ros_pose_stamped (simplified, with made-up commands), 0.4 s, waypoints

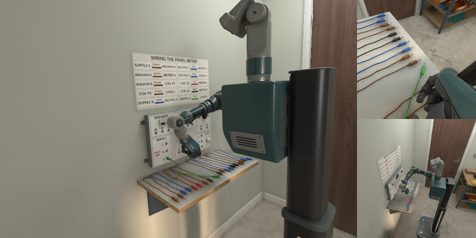R 468 -67 123, 46 -13 -88, -78 -53 -33, 11, tips 18 28 106, 18 66 108, 6 44 74, -10 40 67, -21 39 60. Base. Camera -235 580 474, 76 -63 -15, -64 -76 -6
pose: {position: {x: 0.4684, y: -0.0667, z: 0.1229}, orientation: {x: -0.842, y: 0.482, z: -0.237, w: 0.059}}
gripper: {position: 0.0113}
thumb: {thumb_x: 0.0179, thumb_y: 0.0284, thumb_z: 0.1063}
index: {index_x: 0.0178, index_y: 0.0657, index_z: 0.1080}
middle: {middle_x: 0.0064, middle_y: 0.0437, middle_z: 0.0741}
ring: {ring_x: -0.0100, ring_y: 0.0402, ring_z: 0.0666}
little: {little_x: -0.0212, little_y: 0.0388, little_z: 0.0595}
base: {forward: 0.0000, left: 0.0000, turn_left: 0.000}

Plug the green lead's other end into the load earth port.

pose: {position: {x: 0.4290, y: -0.0997, z: 0.1137}, orientation: {x: -0.720, y: 0.657, z: -0.221, w: 0.037}}
gripper: {position: 0.0111}
thumb: {thumb_x: 0.0181, thumb_y: 0.0279, thumb_z: 0.1068}
index: {index_x: 0.0173, index_y: 0.0662, index_z: 0.1074}
middle: {middle_x: 0.0063, middle_y: 0.0436, middle_z: 0.0739}
ring: {ring_x: -0.0100, ring_y: 0.0402, ring_z: 0.0668}
little: {little_x: -0.0210, little_y: 0.0394, little_z: 0.0594}
base: {forward: 0.0001, left: 0.0001, turn_left: 0.000}
